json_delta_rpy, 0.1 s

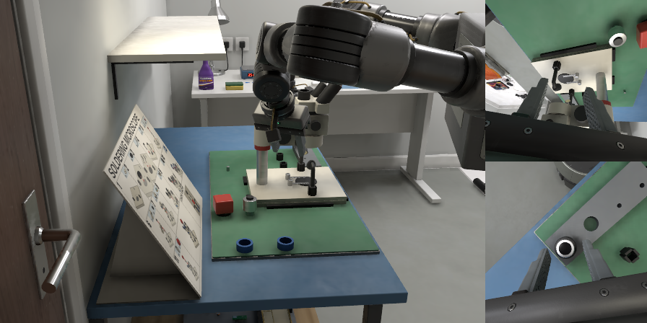R 535 -351 845, -34 6 -94, 18 98 0, 47. L 486 124 975, -9 -50 -86, 98 -18 0, 52. Camera 304 1162 1360, 25 -89 -37, -96 -27 -1

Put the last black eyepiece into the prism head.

{"right": {"position": {"x": -1.2, "y": 0.4, "z": -3.9}}}
